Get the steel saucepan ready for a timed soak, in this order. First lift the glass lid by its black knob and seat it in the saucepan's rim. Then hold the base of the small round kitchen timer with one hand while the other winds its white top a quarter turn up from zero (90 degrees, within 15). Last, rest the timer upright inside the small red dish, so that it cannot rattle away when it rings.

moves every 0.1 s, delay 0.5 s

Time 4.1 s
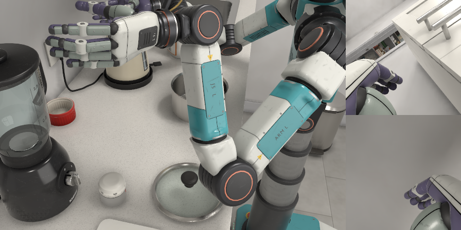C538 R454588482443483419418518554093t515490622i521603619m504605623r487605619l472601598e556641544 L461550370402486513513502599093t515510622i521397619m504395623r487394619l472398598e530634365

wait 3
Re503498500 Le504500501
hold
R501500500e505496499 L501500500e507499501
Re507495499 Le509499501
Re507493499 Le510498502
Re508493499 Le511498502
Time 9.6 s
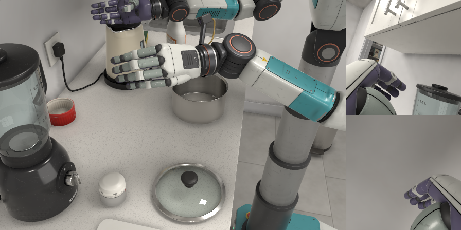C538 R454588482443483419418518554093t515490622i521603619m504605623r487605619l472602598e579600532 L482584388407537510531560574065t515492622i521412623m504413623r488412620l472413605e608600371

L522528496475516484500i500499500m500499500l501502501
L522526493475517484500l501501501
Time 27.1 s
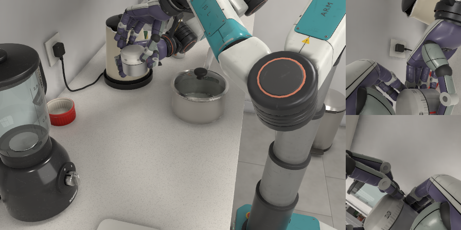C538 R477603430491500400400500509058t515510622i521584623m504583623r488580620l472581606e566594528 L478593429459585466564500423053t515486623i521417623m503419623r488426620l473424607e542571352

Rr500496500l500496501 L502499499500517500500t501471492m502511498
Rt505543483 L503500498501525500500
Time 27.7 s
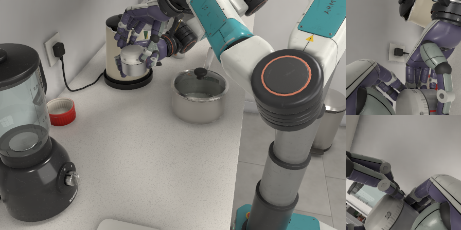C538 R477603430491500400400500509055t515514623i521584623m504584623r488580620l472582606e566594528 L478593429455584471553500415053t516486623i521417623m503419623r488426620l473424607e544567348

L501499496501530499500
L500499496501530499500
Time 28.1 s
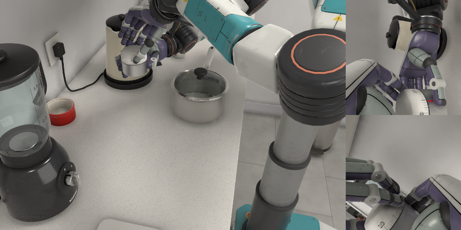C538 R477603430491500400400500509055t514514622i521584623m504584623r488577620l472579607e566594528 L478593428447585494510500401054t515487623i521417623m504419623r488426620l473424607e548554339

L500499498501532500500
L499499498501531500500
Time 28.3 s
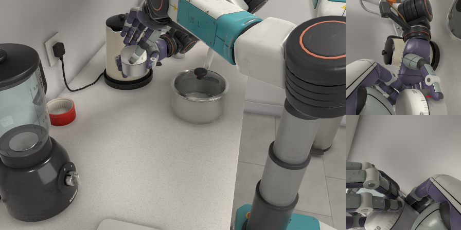C538 R477603430491500400400500509055t514514623i521584623m504584623r488577620l472579607e566594528 L478593428447585507488501401054t515486623i521417623m504419623r488426620l473424607e547550337

L499499499500527500500
L500499499500521500500
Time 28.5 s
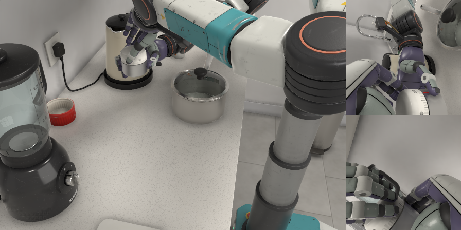C538 R477603430491500400400500509055t514514623i521584623m504584623r488577620l472579607e566594528 L478593428450585519466501406054t515487623i521417623m504419623r488426620l473424607e546551338

L501499500500514500500
hold
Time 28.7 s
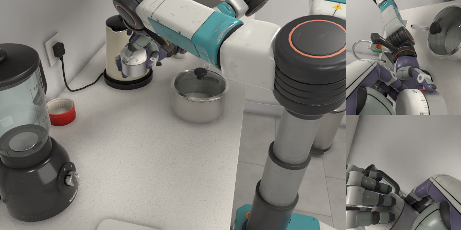C538 R477603430491500400400500509055t514514623i521584623m504584623r488577620l472579607e566594528 L478593427456585531444502417054t515487623i521417623m504419623r488426620l473424607e543554342

hold
L502499500499500500500
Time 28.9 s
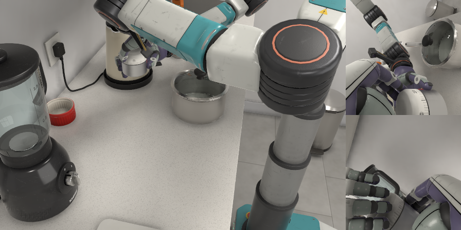C538 R477603430491500400400500509055t514514623i521584623m504584623r488577620l472579607e566594528 L478593427464584540428502430054t515487623i521417623m504419623r488426620l473424607e539556346

hold
hold
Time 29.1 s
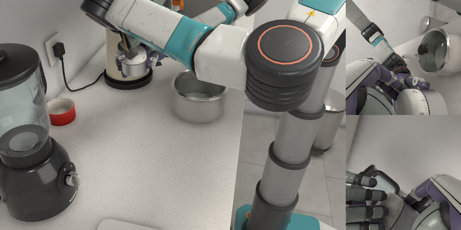C538 R477603430491500400400500509055t514514623i521584623m504584623r488577620l472579607e566594528 L477593427468584544421502439054t515487623i521418623m504419623r488426620l473424607e536557348

Rt502524495i500485500m500491499
Rt501500500i499500500m499500500
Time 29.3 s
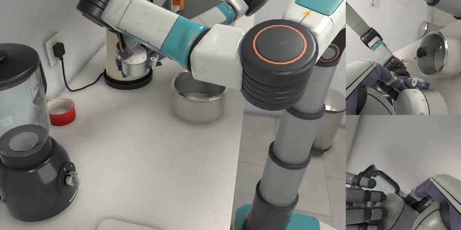C538 R477603430491500400400500509055t514514623i521584623m504584623r488577620l472579607e566594528 L478593427469584544420502440054t515487623i521418623m504419623r488426620l473424607e536558349

Rt500499500i500501500m500501500r500501500l500501500
hold
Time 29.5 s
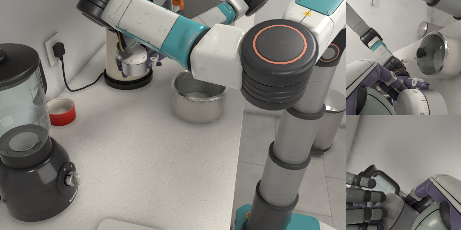C538 R477603430491499400400500509055t514514623i521584623m504584623r488577620l472579607e566594528 L478593427469584544420502440054t515487623i521418623m504419623r488426620l473424607e536557349

Rt500501500i500501500m500501500r500502500l500502500 L501500500
Rt500501500i500501500m500502500r500502500l500502500
Rt500497499i500505499m500505500r500506500l500505499
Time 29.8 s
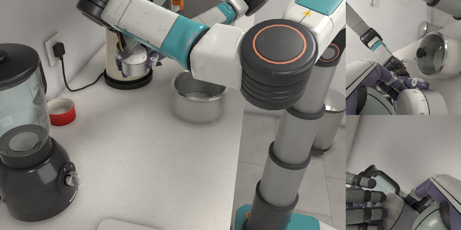C538 R477603430491499400400500509057t514513623i521585623m504585623r488577620l472579607e566594528 L478593427469584544420502440054t515487623i522418623m504419623r488426620l473424607e536557349

Rt501492499i500508499m500507500r500512500l500509498
Rt501492499l500509497
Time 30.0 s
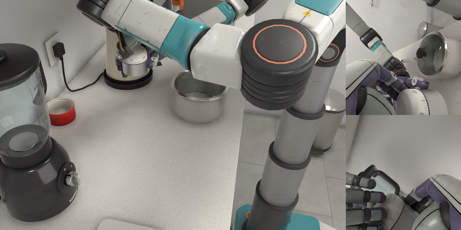C538 R477603430491500400400500509060t514510623i521585623m503585623r488577620l472579607e566594528 L478593427469584544420502440054t515487623i522418623m504419623r488426620l473424607e536557349

Rt501496500i500503500m501502500
R501500504t500499500i500502500m501502500r500504500l500504498
R501500511t500497500i500505499m500505500r500506500l500505498
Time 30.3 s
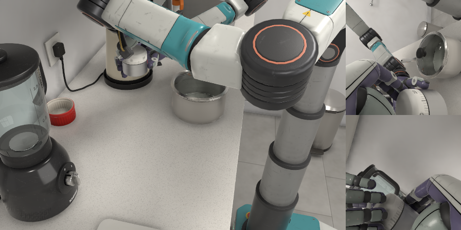C538 R477603430491500400400500509062t514510623i521586623m503586623r488579620l472581607e566594528 L478593427469584544420502440054t515487623i522418623m504419623r488426620l473424607e536558349

R503499520t500495500i500507498m500507500r500508500l500506497
R505499529t500495500i500505499m500505500
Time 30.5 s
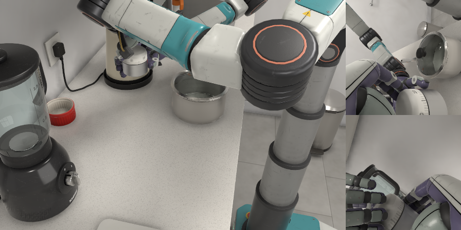C538 R477603430491500400400500509071t515505622i521591622m503591623r488586620l472586605e566594528 L478593427469585544420502440054t515487623i522418623m504419623r488426620l473424607e536558349

R508499537i500501500m500501500 L497500502500498500500
R514497544 L491504504500494500500
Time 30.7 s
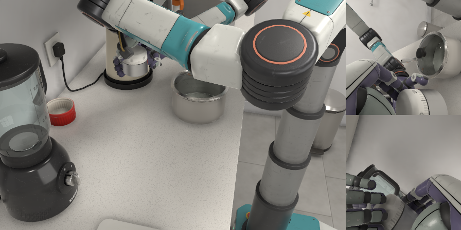C538 R477603430492500400400500508075t515503622i521593622m504592623r488590620l472590604e566594529 L478593427469585544420502440054t515487623i522418623m504419623r488426620l473424607e536558349

R519496546500500500500i500498501 L483508508500489500500
R523496544 L475512512500484500500
